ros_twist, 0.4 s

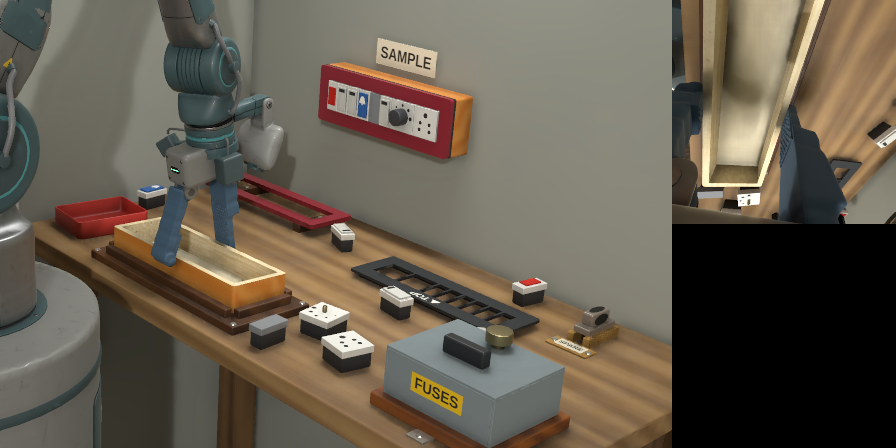R 378 248 50, 15 6 -99, 91 38 16, 85. Camera -9 -1122 581, 35 88 -33, 93 -35 7

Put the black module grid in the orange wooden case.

twist: {linear: {x: 0.003, y: 0.003, z: -0.001}, angular: {x: 0.00, y: 0.00, z: 0.00}}
gripper: {position: 0.090}
